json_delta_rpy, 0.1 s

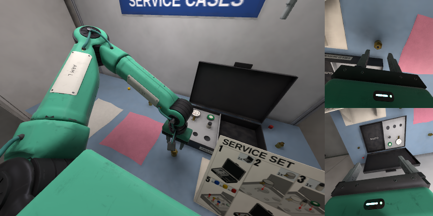R 615 -154 555, 0 0 -100, 0 100 0, 110. L 381 93 108, 1 0 -100, 5 100 0, 53. Base. Head 26 43. Camera 130 36 569, 66 32 -69, 43 -90 0

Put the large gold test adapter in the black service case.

{"left": {"position": {"x": 0.0, "y": -0.2, "z": -3.7}}}
